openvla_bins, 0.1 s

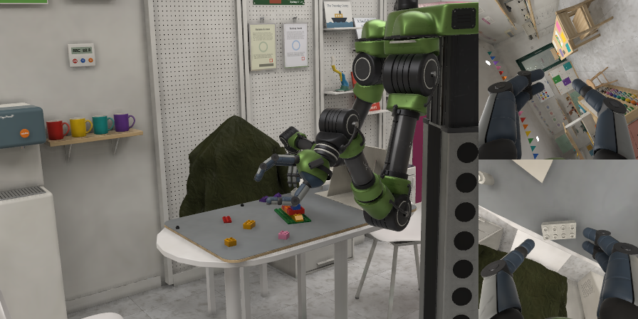R 262 104 2531, 4 98 20, -38 20 -90, 74, tips 0 -46 145, 12 45 146, -12 45 147. L 62 63 1218, -91 38 -19, 41 88 -22, 43, tips 0 30 145, 12 -29 146, -12 -29 146. Base. Camera 1422, -4 -98 -20

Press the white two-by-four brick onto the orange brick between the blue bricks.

129 133 128 127 130 127 151 128 128 128 128 128 128 128 128 128 128 128 128 128 128 128 87 128 128 128 128 128 128 128 128 128 128 128 128
